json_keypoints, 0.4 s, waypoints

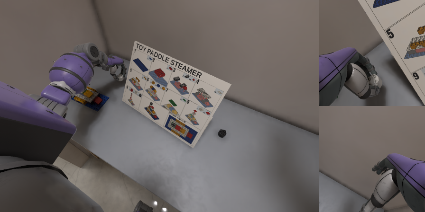R 494 -192 599, 0 0 -100, 100 0 0, 96, tips 15 -12 123, 21 106 124, 4 106 125, -13 107 122. L 513 496 79, 0 1 -100, -100 5 0, 23, tips 15 -27 124, 24 -65 125, 7 -66 125, -10 -42 56. Base. Head 30 55. Camera 127 36 615, 50 29 -82, 50 -87 0
{"right": {"points": [494.1, -192.2, 719.0, 436.3, -192.1, 598.9, 552.3, -191.9, 599.1], "thumb": [14.9, -12.1, 123.1], "index": [21.1, 105.7, 124.2], "middle": [4.0, 106.3, 125.3], "ring": [-12.5, 106.7, 121.6]}, "left": {"points": [512.6, 495.4, 199.2, 491.5, 497.1, 79.2, 534.8, 494.9, 79.3], "thumb": [14.9, -27.1, 124.3], "index": [24.2, -65.2, 125.5], "middle": [6.8, -65.6, 125.0], "ring": [-10.1, -42.5, 55.6]}, "base": [0.0, 0.0, 0.000], "head": [0.524, 0.959]}

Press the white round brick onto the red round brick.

{"right": {"points": [493.7, -191.9, 719.1, 436.0, -191.8, 599.0, 552.0, -191.6, 599.2], "thumb": [14.9, -12.0, 123.1]}, "left": {"points": [404.5, 601.0, 242.9, 390.6, 600.5, 122.9, 418.8, 602.4, 122.9], "thumb": [18.9, -61.6, 109.8], "index": [21.3, -47.9, 118.8], "middle": [5.5, -50.3, 117.8], "ring": [-10.1, -42.1, 56.3]}}
